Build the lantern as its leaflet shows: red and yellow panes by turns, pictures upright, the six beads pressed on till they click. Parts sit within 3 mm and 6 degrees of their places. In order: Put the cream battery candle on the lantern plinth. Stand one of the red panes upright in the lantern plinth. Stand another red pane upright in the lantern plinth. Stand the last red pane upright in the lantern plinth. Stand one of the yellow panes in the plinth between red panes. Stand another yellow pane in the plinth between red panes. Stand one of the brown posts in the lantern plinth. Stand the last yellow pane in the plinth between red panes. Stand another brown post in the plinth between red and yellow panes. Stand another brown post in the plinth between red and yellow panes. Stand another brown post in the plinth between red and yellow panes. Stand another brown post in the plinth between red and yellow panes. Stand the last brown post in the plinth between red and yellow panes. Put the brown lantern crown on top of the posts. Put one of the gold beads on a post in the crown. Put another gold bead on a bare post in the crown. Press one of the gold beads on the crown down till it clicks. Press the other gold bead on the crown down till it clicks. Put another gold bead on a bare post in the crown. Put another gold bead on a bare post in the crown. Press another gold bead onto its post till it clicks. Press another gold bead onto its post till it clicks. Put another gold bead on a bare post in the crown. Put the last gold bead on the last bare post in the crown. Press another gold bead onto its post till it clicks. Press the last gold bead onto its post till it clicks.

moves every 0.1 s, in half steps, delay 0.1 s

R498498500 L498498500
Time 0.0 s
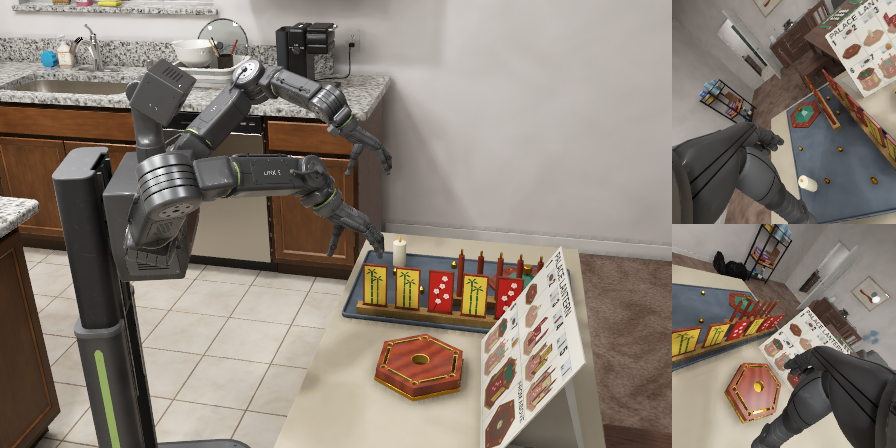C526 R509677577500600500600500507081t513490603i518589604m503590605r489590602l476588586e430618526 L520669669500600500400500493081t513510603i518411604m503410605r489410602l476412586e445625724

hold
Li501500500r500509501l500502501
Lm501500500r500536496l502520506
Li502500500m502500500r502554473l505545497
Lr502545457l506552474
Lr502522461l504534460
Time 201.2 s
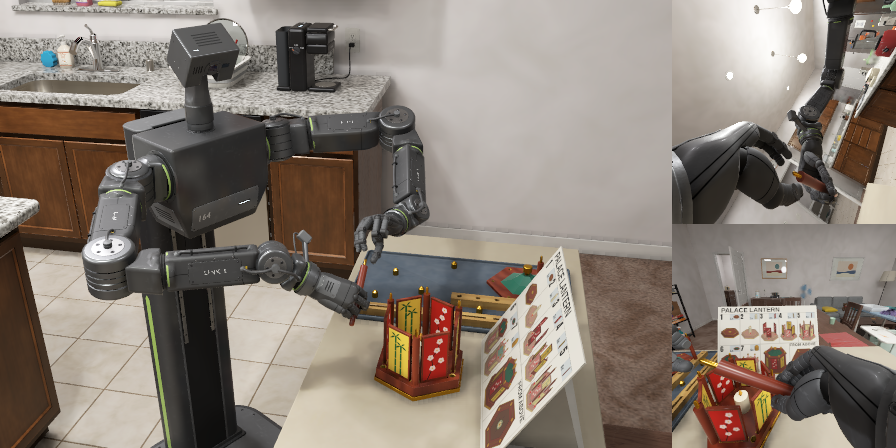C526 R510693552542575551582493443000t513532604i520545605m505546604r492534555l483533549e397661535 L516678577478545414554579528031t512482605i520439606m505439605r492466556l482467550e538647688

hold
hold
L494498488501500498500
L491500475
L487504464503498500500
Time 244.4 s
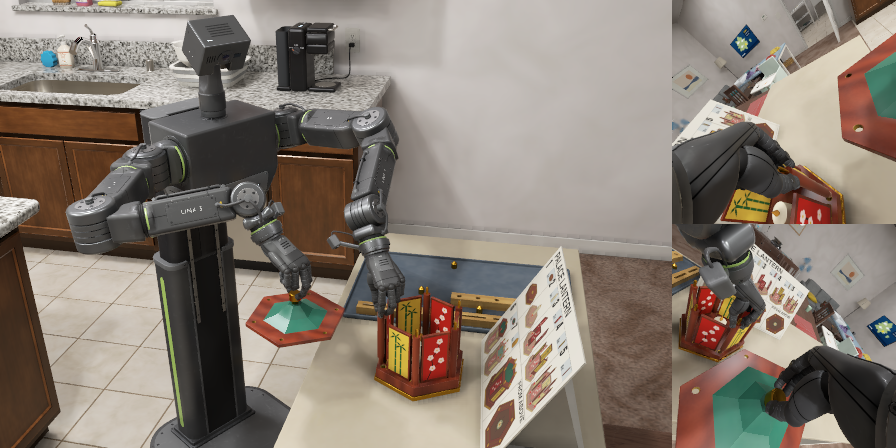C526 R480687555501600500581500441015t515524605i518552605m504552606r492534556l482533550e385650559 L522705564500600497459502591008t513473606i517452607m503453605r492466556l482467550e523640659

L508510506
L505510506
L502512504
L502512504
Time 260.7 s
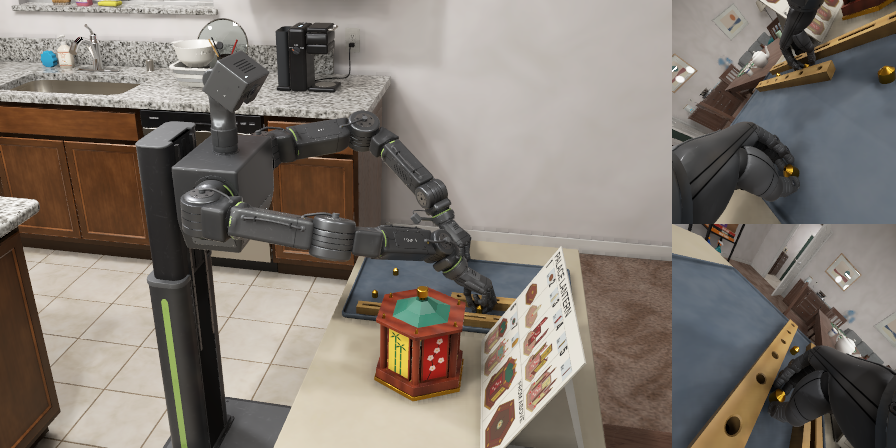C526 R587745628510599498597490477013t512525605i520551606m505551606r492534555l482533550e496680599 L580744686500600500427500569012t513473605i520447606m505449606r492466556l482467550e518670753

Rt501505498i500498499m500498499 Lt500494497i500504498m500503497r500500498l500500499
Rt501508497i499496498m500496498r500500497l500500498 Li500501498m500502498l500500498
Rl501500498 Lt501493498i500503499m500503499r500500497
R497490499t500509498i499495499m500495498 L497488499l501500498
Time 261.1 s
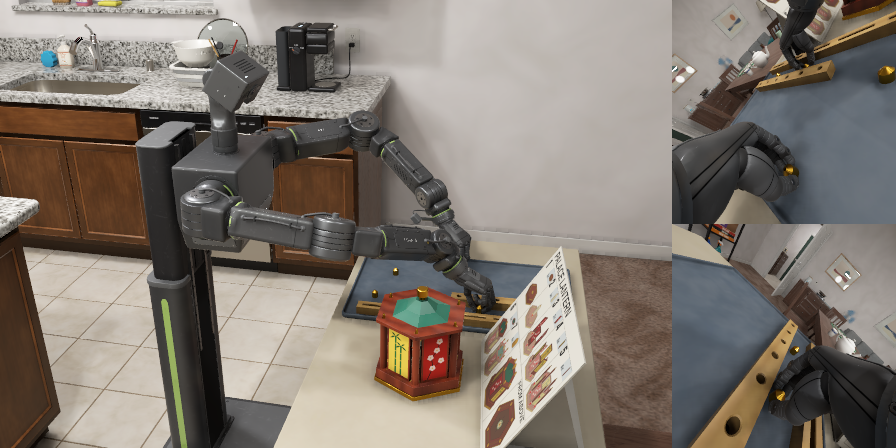C526 R587745628510599498597490477010t513527604i520549605m505549605r492534554l482533549e496680599 L580744686500600500427500569010t513472604i520449605m505449605r492466554l482467548e518670753

R497474499r500500498l501500498 L496472500r500500498l501499498e498486501
R490452495499496498500t500508498r500500498l500500498 L488446492e496468501
R476430487499492498500r500500498 L477422479500502500500
R455416476500484500500r500500498l500500498 L459406460500504500500m500504499r500499498l500500499
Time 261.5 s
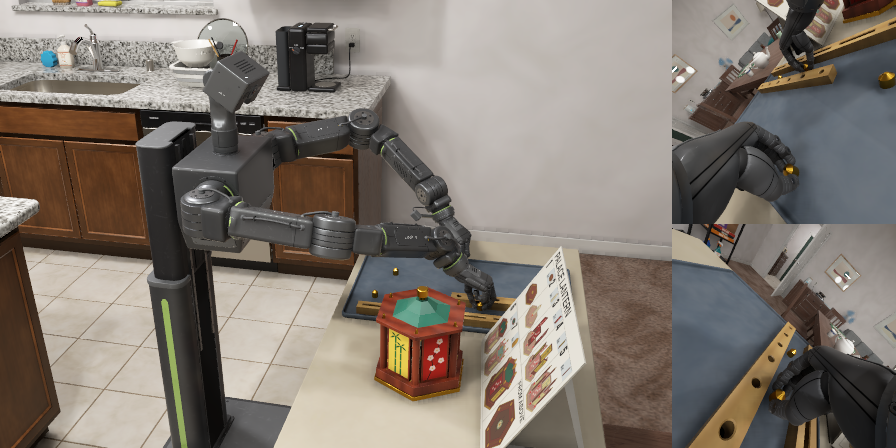C526 R587740628510599497597489478009t512527605i520548606m505549605r492534551l483533547e495676596 L580739686500600500427500569010t513472604i521450605m506449605r492466552l482466546e517665754

R435412462500476500500 L442400441500508500500
R419414453501470502500e440438394 L431400428500510500500t500493498i499504499
R410416448501466502500r500501498l500501499e429440394 L426402421500510500500t500492498r500499499l500500499e495442476
R408416447501464502500 L425404419500510500500m499504498r500499498l500499499e495440470
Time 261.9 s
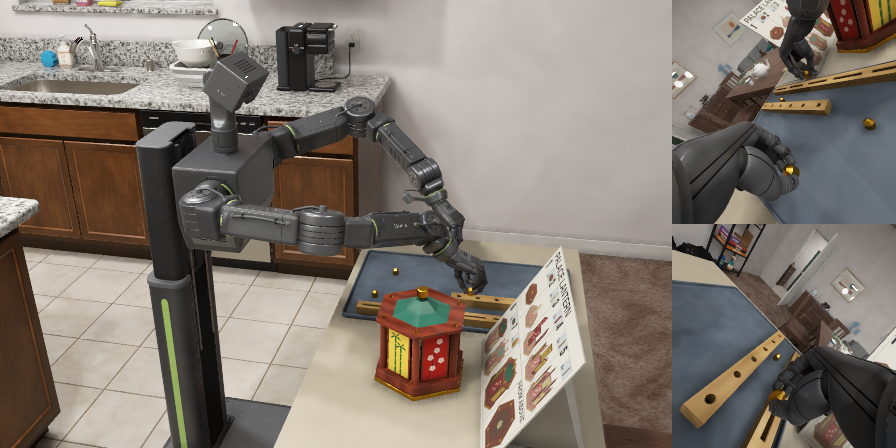C526 R578727623511599498599488489009t512527605i520548606m505549605r492534550l482533545e489668583 L572724677500600500430500571010t513472604i521450605m506450606r492466550l482466546e516658754

R406416447501464502500 L423404420500510500500t501492498
R406416447501464502500 L424404421501510502500l500499499
R407416449501464502500 L424404421501510502500
R408414449501464502500 L424404421500510500500
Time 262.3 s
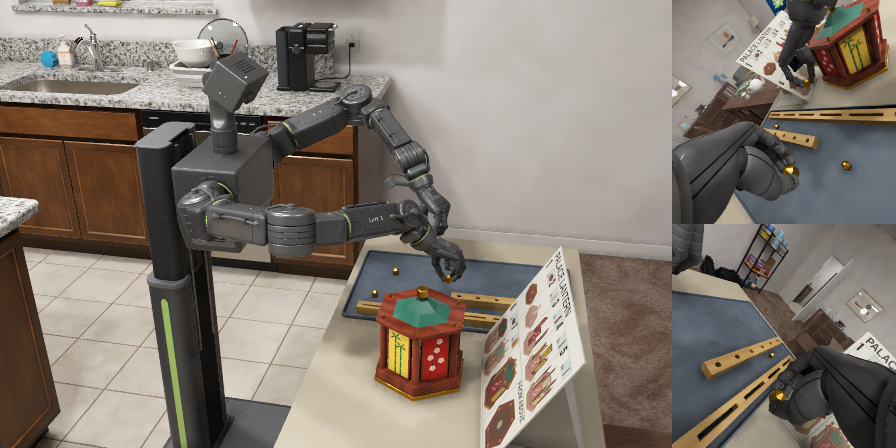C526 R563713614512599500599488510009t512527605i520548606m505549605r492535548l482534544e475660566 L560708664501600500434500575009t513472604i520450605m505450605r492465549l482465544e515648749

R408416449501464502500 L427406423500510500500e490446450
R408416449501466502500 L435418433500508500500e489452453
R411418450501466502500 L446434447500508500500e490462461
R423426458501470502500 L464456466t500493498
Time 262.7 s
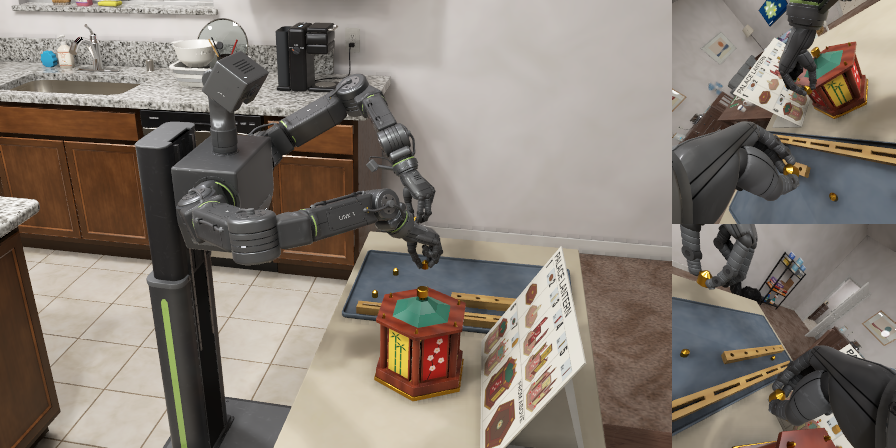C526 R548699605511599503595488530009t512527605i520548606m505549605r492535548l482534544e458657555 L547692650501600500438500579009t513472604i520450605m505450605r492465549l482465544e513639741

R440442469501474502500 Lt500494498i499503499m500503499
R461462480 Lr500500501l500501501
R480480492499490503500
R491492499499496503500 L499500503498500501500t500494499
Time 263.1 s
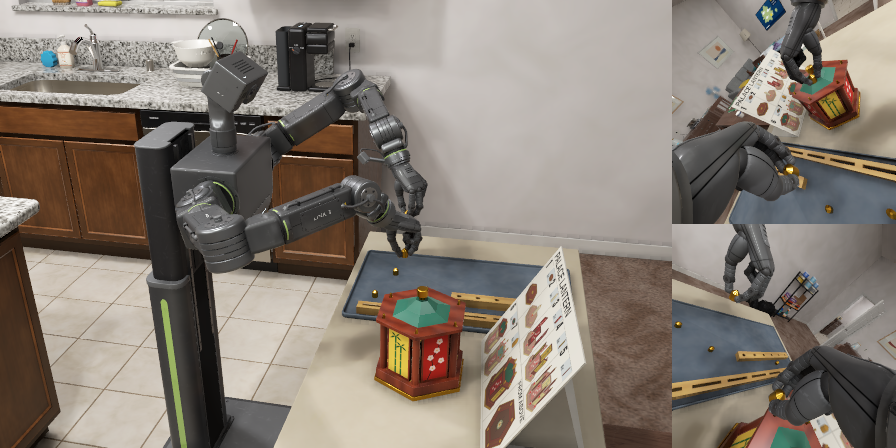C526 R536688598511599505589488544009t512527605i520548606m505549605r492535548l482534544e446657550 L543687646501600500440500580010t513472604i520450605m505450605r492465549l482466544e512636738

hold
hold
hold
hold
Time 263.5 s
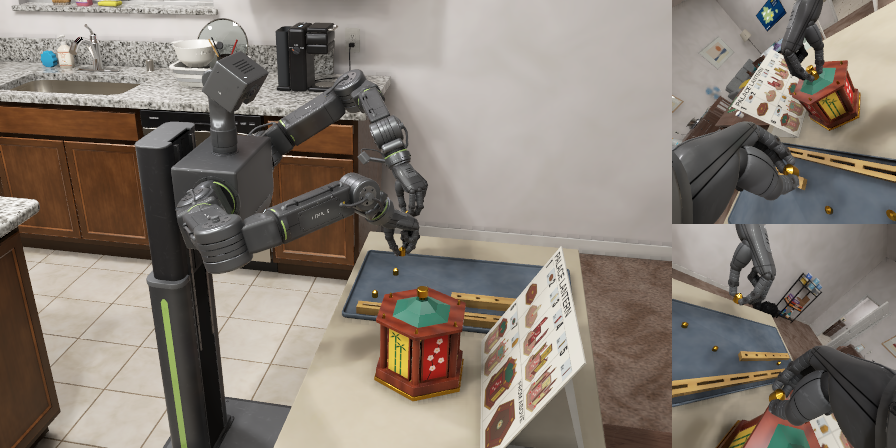C526 R536687598510599505589489545009t512527605i520548606m505549605r492535548l482534544e446657550 L543687646500600500440500580010t513472605i520450605m505450605r492465549l482466545e512636738

hold
L500498504
R500498504 L500500506
hold
R500498504
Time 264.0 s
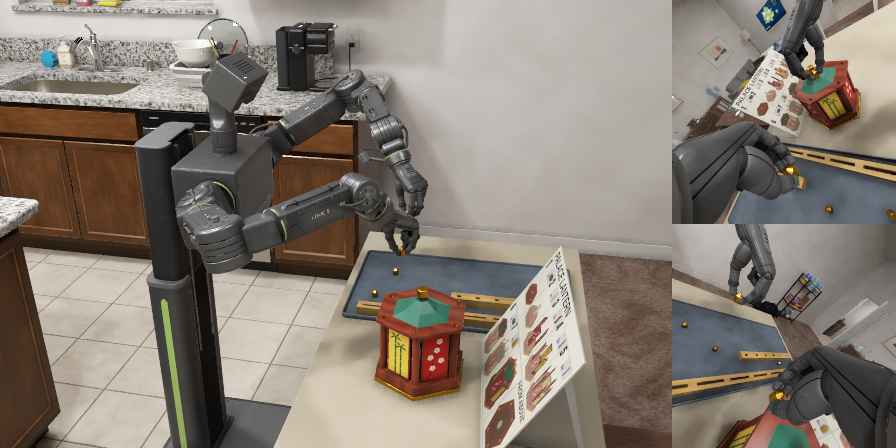C526 R536687598509599505589489545009t512527605i520548606m505549605r492535548l482534544e446657550 L543687646500600500440500580010t513472605i520450605m505450605r492465549l482466545e512636738

hold
hold
B500498500
B503491500
B506479500
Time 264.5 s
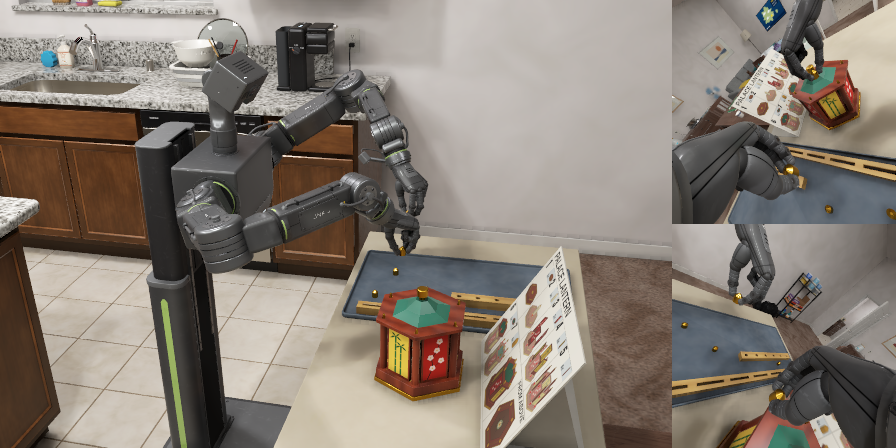C526 R536687598509599504589490545009t512527605i520548606m505549605r492535548l482534544e447657549 L543687646500600500440500580010t513472605i520450605m505450605r492465549l482466545e512636737

L499498496 B510466499
L498500490 B513455499
B516448499
B517444499
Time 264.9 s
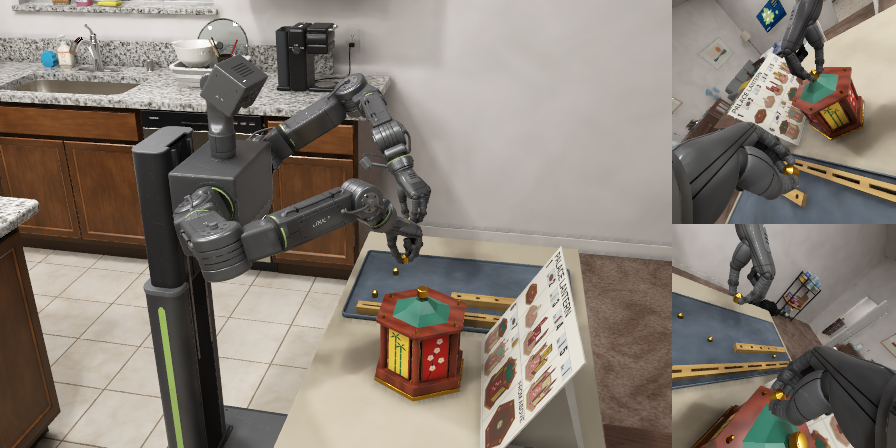C526 R537687585509599504589490545009t512527605i520548606m505549605r492535548l482534544e447657536 L544687633500600499440501580010t513472605i520450605m505450605r492465549l482466545e513636724

B517443499
B516447499
L498498505500500500500 B513454499
B510463499
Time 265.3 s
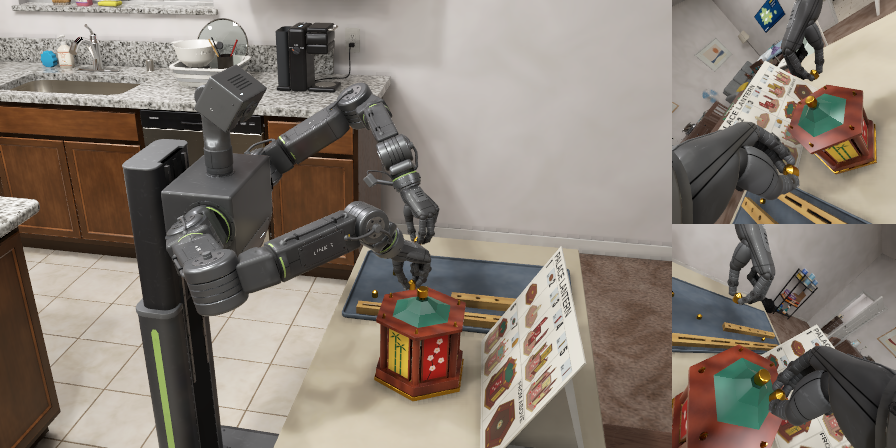C526 R538687559509599505589489545009t512527605i520548606m505549605r492535548l482534544e448657512 L545687607500600500440500580010t513472605i520450605m505450605r492465549l482466545e515636700

B507475500
B504489500
hold
hold
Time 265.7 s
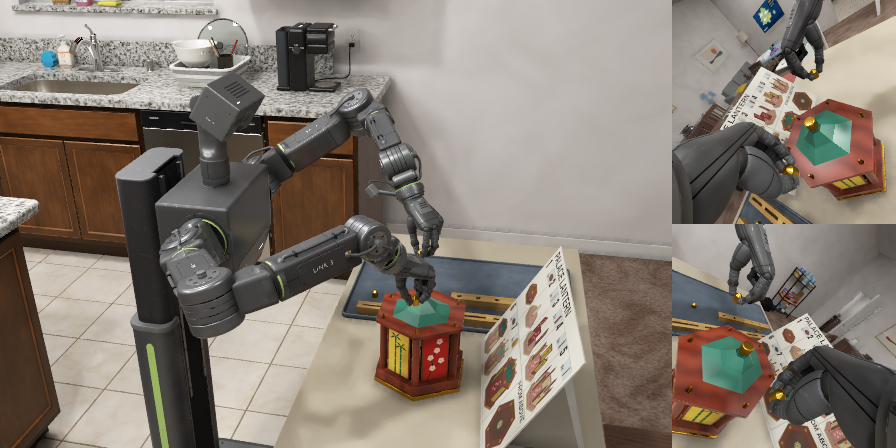C526 R538687547510599505589489545009t512527605i520548606m505549605r492535548l482534544e449657500 L546687595500600500441500580010t513472605i520450605m505450605r492465549l482466545e515636689

L497498503
hold
hold
hold
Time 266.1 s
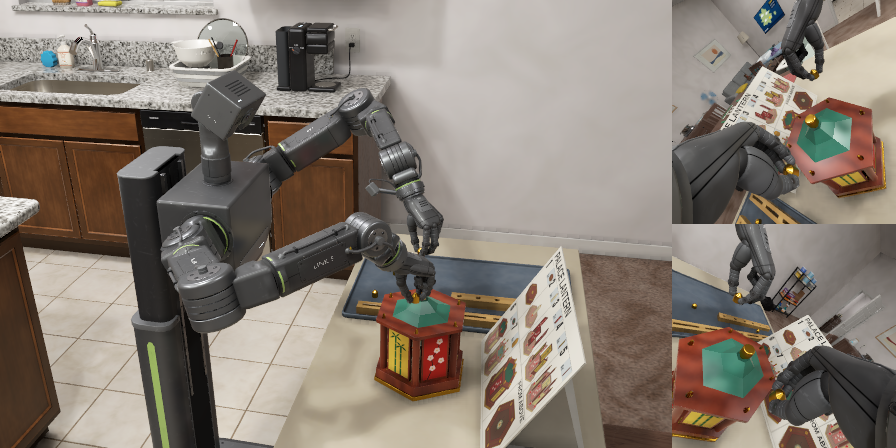C526 R538687548510599505589489545009t512527605i520548606m505549605r492535548l482534544e449657500 L546687596500600500441500580010t513472605i520450605m505450605r492465549l482466545e515636688

hold
hold
R500512504502500499500 L502512499
R500530506504500499500 L506530493498500501500
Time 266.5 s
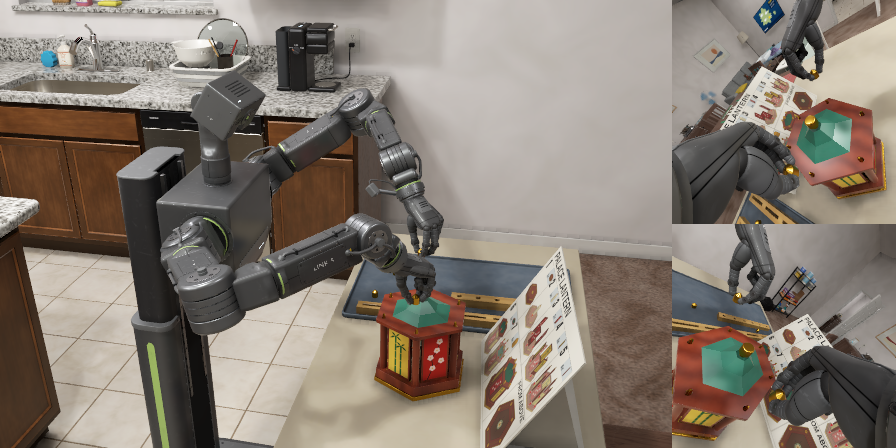C526 R538687548509599505589489545009t512527605i520548606m505549605r492535548l482534544e449657500 L546687596500600500441500580010t513472605i520450605m505450605r492465549l482466545e515636688

R504554509508500499500 L510554488496500500500
R505568513512498498500 L515568484
R505564513512498498500 L514566486496500500500
R504550509 L511552489
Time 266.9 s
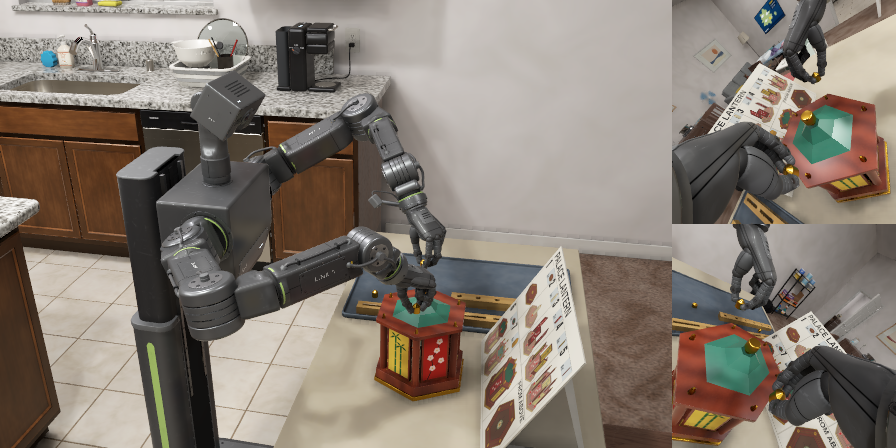C526 R539695549510599509589487544009t512527605i520548606m505549605r492535548l482534544e449661499 L548694594500600499441501580010t513472605i520450605m505450605r492465549l482466545e518640686

R500528506504500499500 Lt499492497e507512491
L500512500t499493498m500502499
hold
L496500501
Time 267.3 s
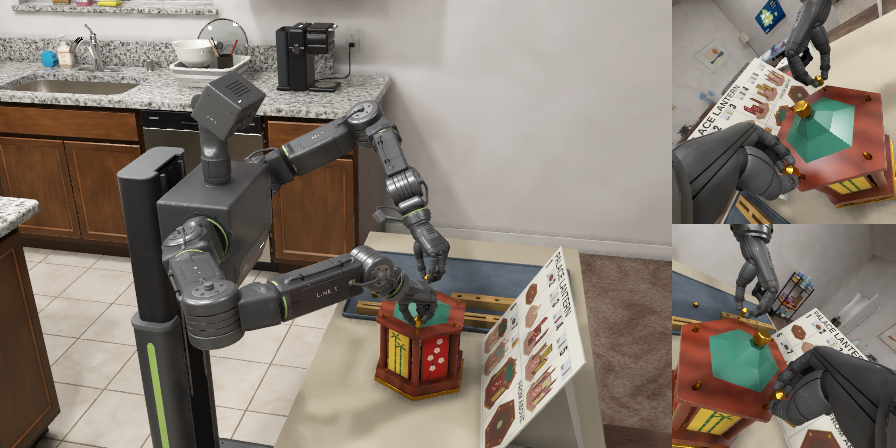C526 R540702550511599512588485544009t512527605i520548606m505549605r492535548l482534544e449664499 L549701592500600497441502580010t512472604i520450605m505450605r492465549l482466545e519643684

hold
Rm500497499r499501500l500501499
R499502503 L499500503497500499500
R499506503 L496504501494500496500
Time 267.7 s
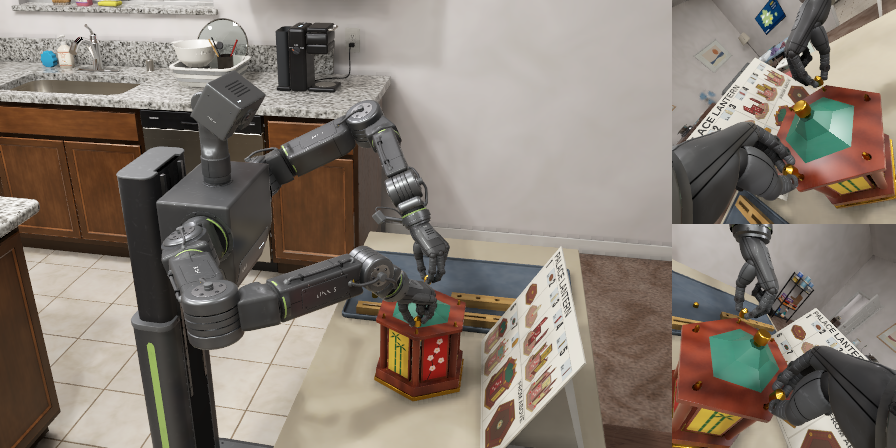C526 R540702550511599512588485544009t512527604i520548606m505549605r492535548l482534544e449664499 L549702592500600497441502580010t512472604i520450605m505449605r492465549l482466545e519643684

R499508503501500497500 L496508501t501494498m500504498
R499510503 L496510501497500497500
R498512501 L496512501
R498512501500500500500 L496512501
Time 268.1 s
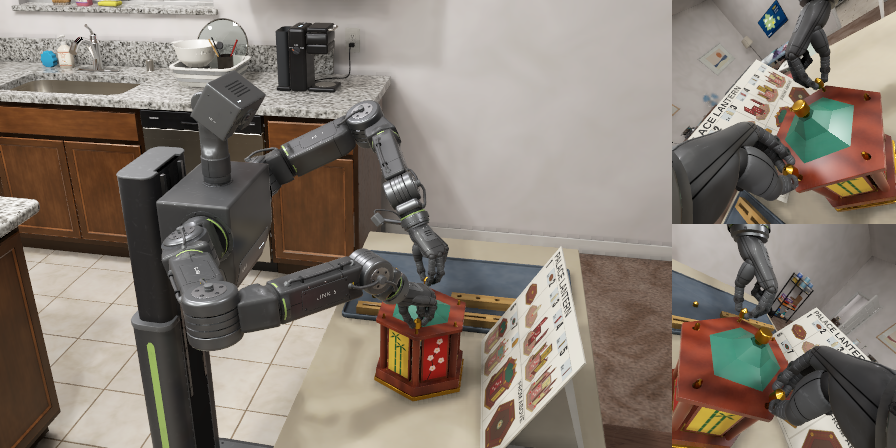C526 R540703550512598513588484544009t512527604i520548606m506549606r491536548l482535544e449665499 L549703592502600495441505580010t512472604i520450605m505450605r492465549l482466545e520643685

R499512503 L499512503
R499498503 L499498503
hold
R498496501
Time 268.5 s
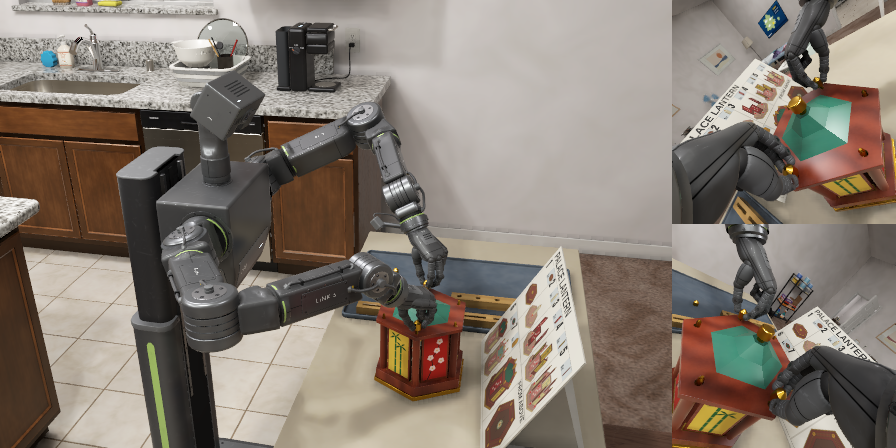C526 R540704551512598513588484544009t512528604i520548606m506549606r491536548l482535544e449665499 L549704592502600495441506580010t512472604i520450605m505450605r492465549l482466545e520644685

hold
hold
hold
hold
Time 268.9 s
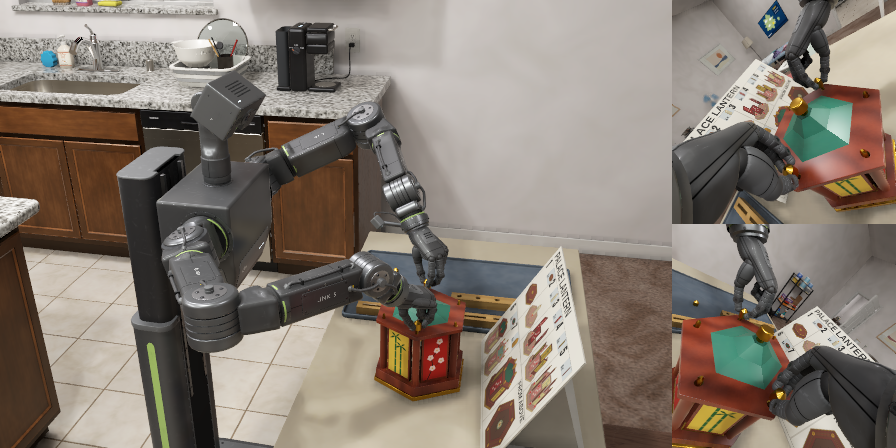C526 R540704550512598513588484544009t512528604i520548606m506549606r491536548l482535544e449665499 L549704592502600495441505580010t512472604i520450605m505450605r492465549l482466545e520644685

L499502503t502493498m500503499
L499506503
L497508503499500498500
L497508503
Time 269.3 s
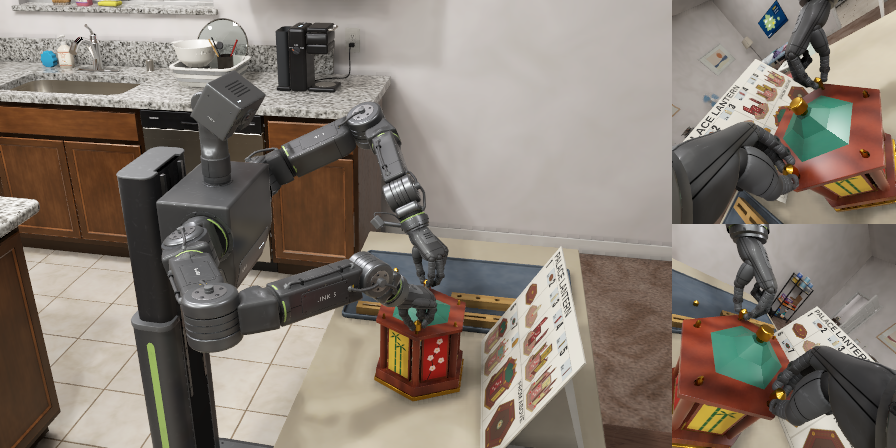C526 R540704550512598513588484544009t512528604i520548606m506549606r491536548l482535544e449665499 L549704592502600495441505580010t513472604i520450605m505450605r492465549l482466545e520644685

L497506503
hold
Rt502507498i499495498m499495498
hold
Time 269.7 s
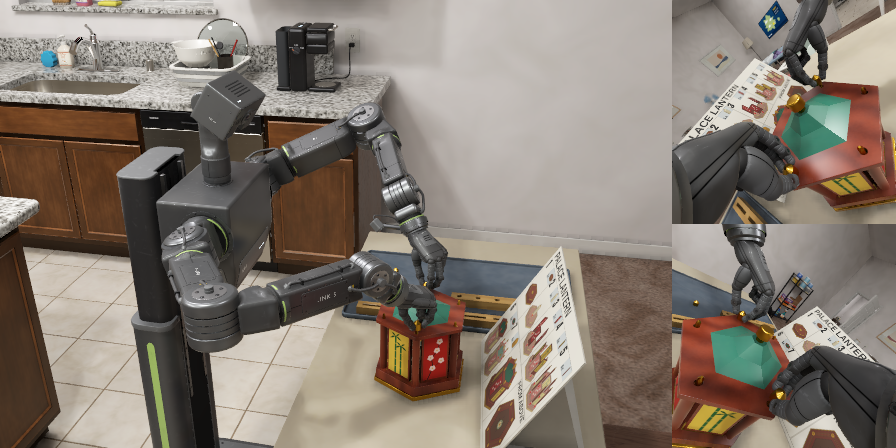C526 R540704550512598513588484544009t512528604i520548606m506549606r491536548l482535544e449665499 L549706592503600495441506580010t513472604i520450605m505450605r492465549l482466545e520645685

hold
R499490503m500497499
R499482503t500505499i500497499m500499500l500500501
R499482503r500500501 Lt500494498
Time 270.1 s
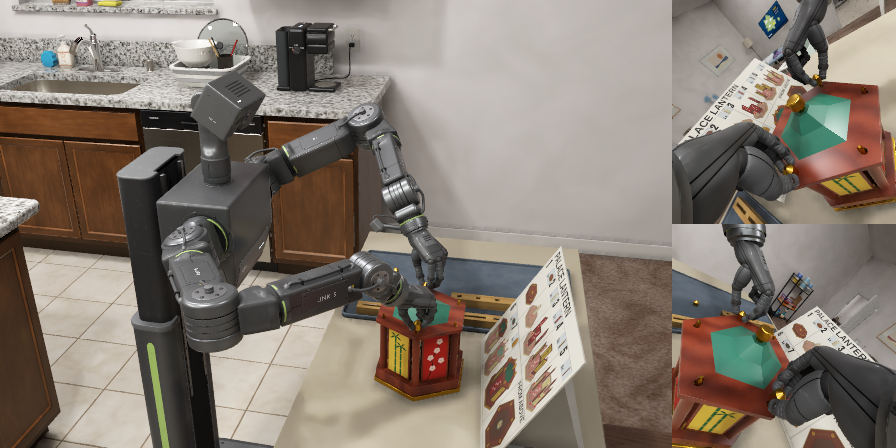C526 R540704550512598513588484544009t513527604i520548605m505548605r491536548l482535544e449665499 L549706592503600495441506580010t513472604i520449605m505450605r492465549l482466545e520645685

R497488503m500498499
Rt500506499l501499501
hold
hold
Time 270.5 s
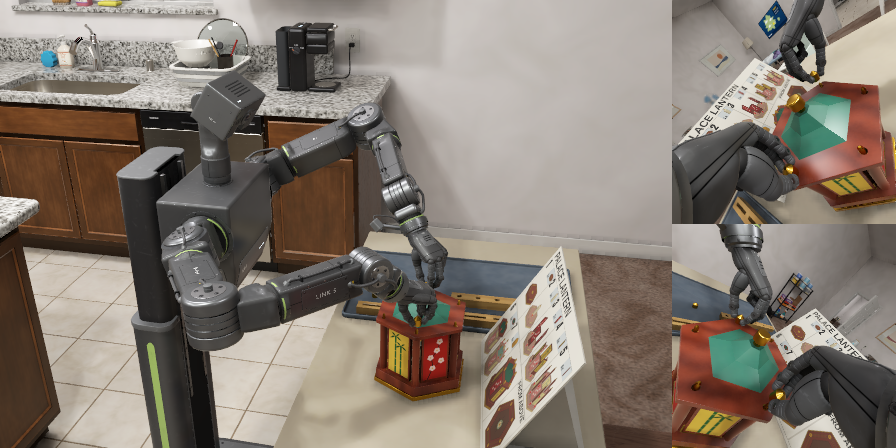C526 R540702550512598513588484544009t513527605i520548605m505548606r491536549l482534545e449664499 L549706592503600495441506580010t513472604i520450605m505450605r492465549l482466545e520645685

R499500503497500497500
R497504503490500491500
R495508504489500489500
R494510502
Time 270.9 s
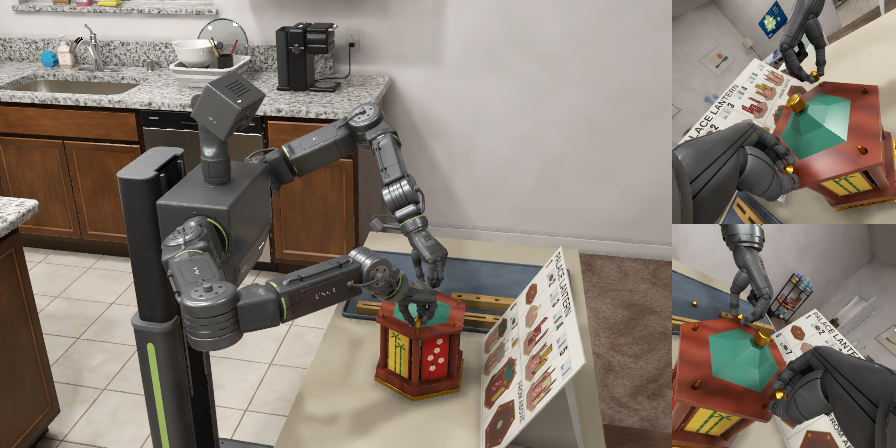C526 R540702550513598511588483544009t513527605i520548605m505548606r491536550l482534545e448664499 L549706592503600495441506580010t513472604i520450605m505450605r492465549l482466545e520645685

R496512501496500495500
R498512501
R499512503
R499512503
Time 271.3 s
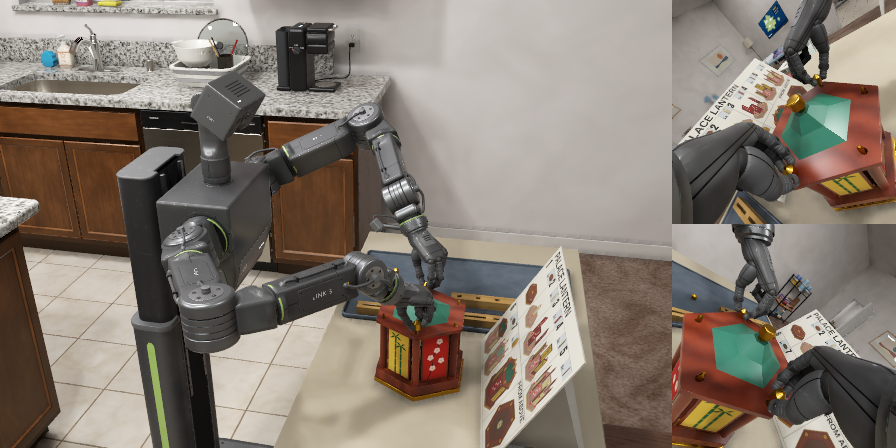C526 R540704550517598507587481545009t513527605i520548605m505548606r491536550l482534545e447665498 L549706592503600495441506580010t513472604i520450605m505450605r492465549l482466545e520645685

hold
R499504503
hold
Lt499494498
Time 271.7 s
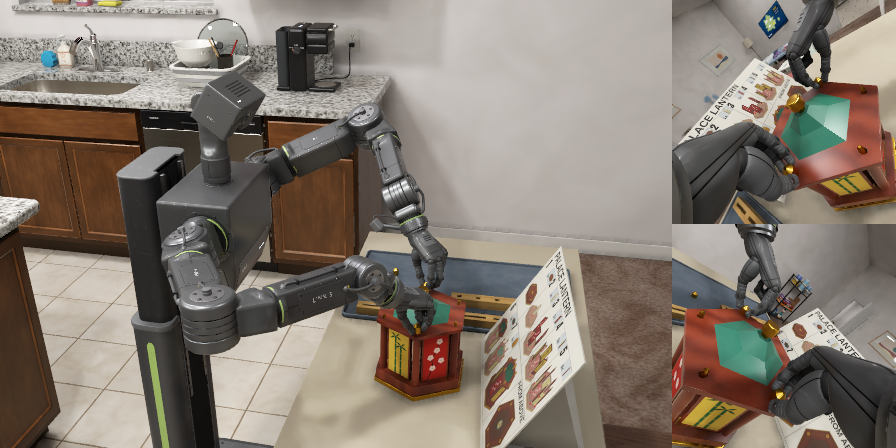C526 R540706550517598507587481545009t513527605i520548605m505548606r491536550l482534545e448666498 L549706592503600495441506580010t513472604i520450605m505450605r492465549l482466545e520645685

hold
hold
Rt500503499i499498499m500499499 Lt500497500i500502500m500501500
Rt500499500i500499500m500499500 Lt501500500i500499500m500501500
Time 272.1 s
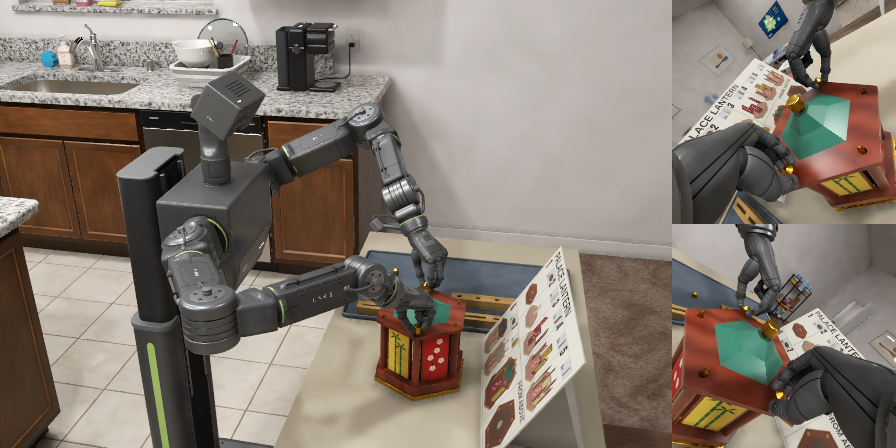C526 R540706550517598507587481545009t513527605i520548605m505548606r491536550l482534545e448666498 L549706592503600495441506580010t512472604i520450605m505450605r492465549l482466545e520645685

Ri500501500m500501500 Lt501501500m500499500
Rt500498500i500502500m500502500 Lt501502500i500498500m500498500
Rt500498500i500503500m500503500 Lt500502500i500498500m500497500
Rt500497500i500503500m500503500 Lt500503500i500497500m500497500
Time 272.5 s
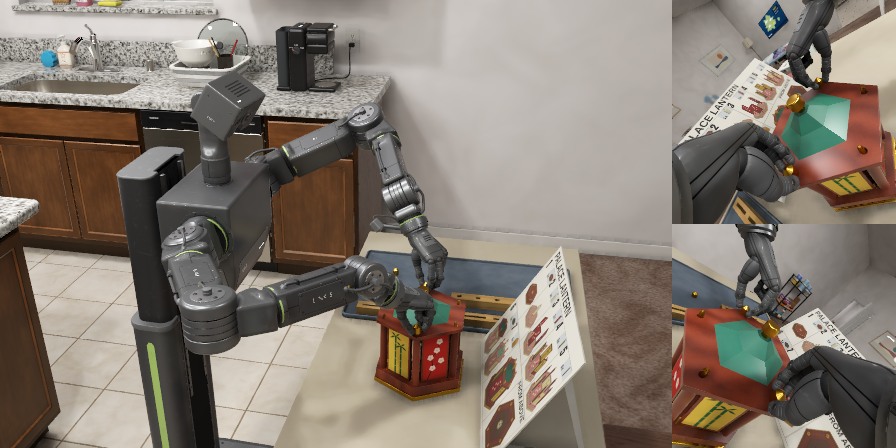C526 R540706550517598507587481545012t513525605i520549605m505550606r491536550l482534545e448666498 L549706592503600495441506580013t513474604i520448606m505449605r492465549l482466545e520645685

Rt500494500i500508500m500508500r500500502l500500501 Lt500504500i500495500m500495500r500500502l500500501
Rt500495500l500499503 Lt500504500r500502503l501501502
Rm500505500 Ll501501503
Rt500500499r500500502l500499503 Lr500501504
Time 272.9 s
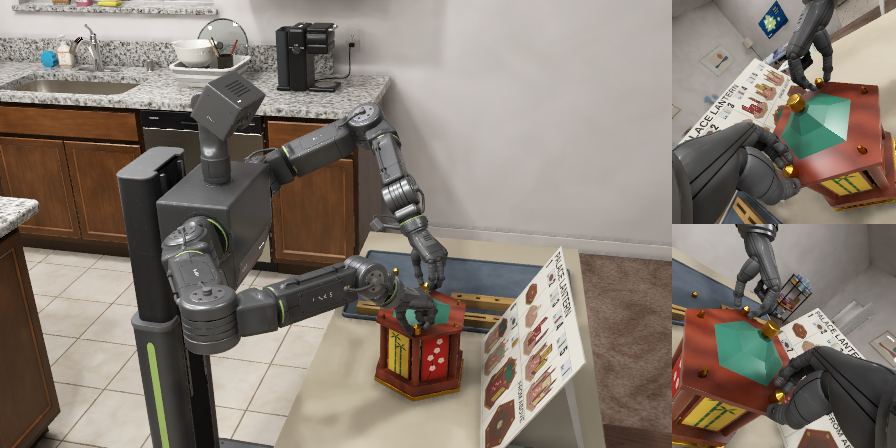C526 R540706550517598507587481545025t512520605i520557605m505557606r491535551l482533547e448666498 L549706592503600495441506580022t513478604i520443606m505443606r492466552l482467546e520645685

Rt500501500 Ll500501502
Rr500500502 Lr500500502
R496492501t500501500l501500501 L498490501r500500501l500500502
R496478501 L497476503
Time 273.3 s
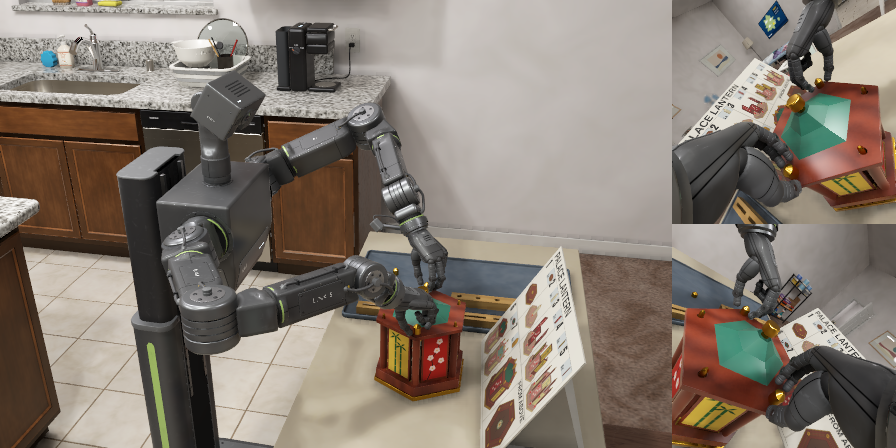C526 R540706550517598507587481545025t512520605i520558605m505558606r491535553l482533549e448666498 L549706592503600495441506580024t513479604i520443606m505443606r492466555l482468549e520645685

R494470500496500506500r500499501 L493468509503500503500
R488470496493500515500 L486472520508500505500
R483478494490500525500 L485484523511500507500
R480486493489500528500r500499501 L490492519
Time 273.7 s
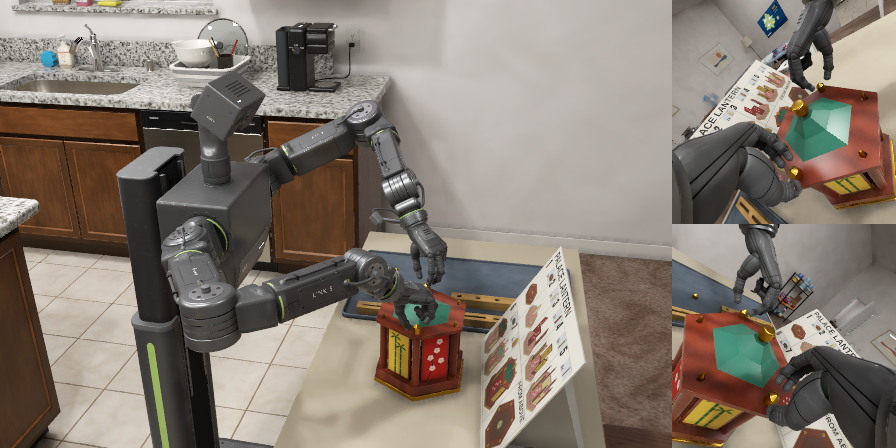C526 R538702549512599505588487545025t513521604i520558605m505558606r491535554l482533550e448663499 L548701594501600497441503580024t513479604i520443606m505443606r492466555l482467550e519642687

R483492496489500523500
hold
L496500501
hold
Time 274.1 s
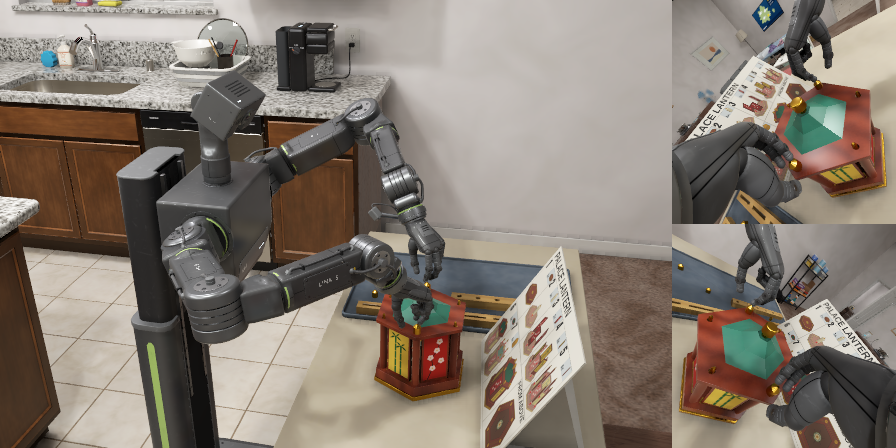C526 R536701548500600500589500546025t513521604i520558605m505558606r492534555l482533550e450661500 L547701595500600500441500580024t513479604i520443606m505443606r492466555l482467550e519642687

hold
hold
R499504503
R499512503
